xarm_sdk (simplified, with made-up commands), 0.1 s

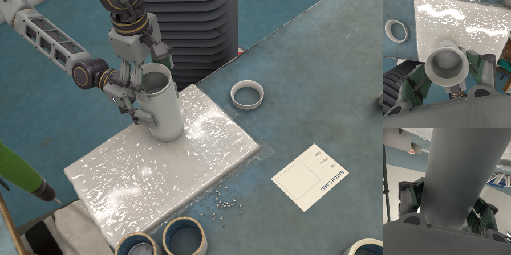R 596 28 112, 40 91 0, -91 40 0, 89. L 593 20 207, 0 0 -100, 93 -37 0, 88. Camera 1044 241 742, -52 -18 -84, -14 98 -12
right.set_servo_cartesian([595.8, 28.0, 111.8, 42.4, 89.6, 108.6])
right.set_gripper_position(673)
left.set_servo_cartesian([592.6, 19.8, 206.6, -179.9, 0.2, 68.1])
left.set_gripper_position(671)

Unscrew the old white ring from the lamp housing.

right.set_servo_cartesian([596.0, 27.2, 112.4, 44.2, 89.5, 110.3])
right.set_gripper_position(599)
left.set_servo_cartesian([592.4, 19.9, 206.0, -179.7, -0.3, 89.1])
left.set_gripper_position(601)
